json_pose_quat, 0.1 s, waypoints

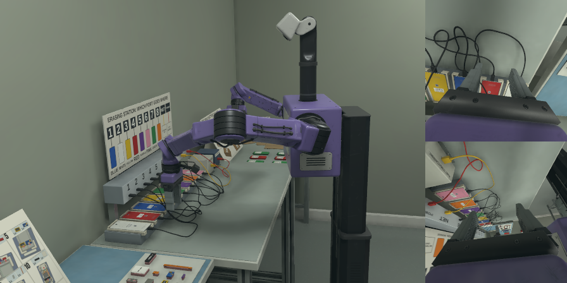R 343 -457 240, 12 55 -82, -98 21 0, 84. L 548 153 108, 1 0 -100, 21 98 0, 60. Base. Camera 262 1574 691, 9 -97 -24, -100 -8 -5
{"right": {"position": [0.343, -0.457, 0.240], "rotation": [0.232, -0.599, 0.743, 0.186], "gripper": 0.084}, "left": {"position": [0.548, 0.153, 0.108], "rotation": [0.004, 0.105, 0.994, 0.002], "gripper": 0.060}, "base": [0.000, 0.000, 0.000]}

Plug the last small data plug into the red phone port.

{"left": {"position": [0.510, 0.166, 0.163], "rotation": [-0.002, 0.108, 0.994, 0.000]}}
